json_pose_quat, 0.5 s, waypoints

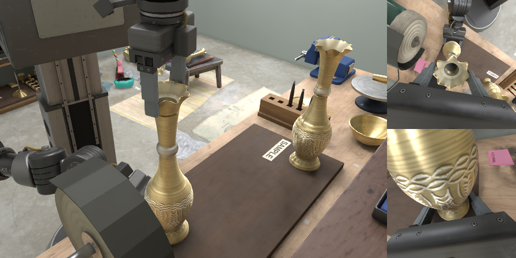R 560 -19 34, 73 51 -45, 58 -82 0, 76. L 562 -18 331, 0 0 -100, -51 86 0, 74. Camera 984 -256 596, -68 47 -56, 56 83 2
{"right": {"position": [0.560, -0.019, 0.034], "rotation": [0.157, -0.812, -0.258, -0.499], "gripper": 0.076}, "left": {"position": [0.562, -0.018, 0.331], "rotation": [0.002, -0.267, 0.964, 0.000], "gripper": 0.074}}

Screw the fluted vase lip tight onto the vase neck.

{"right": {"position": [0.561, -0.018, 0.034], "rotation": [0.157, -0.812, -0.259, -0.499], "gripper": 0.066}, "left": {"position": [0.562, -0.018, 0.330], "rotation": [0.002, -0.277, 0.961, 0.001], "gripper": 0.089}}
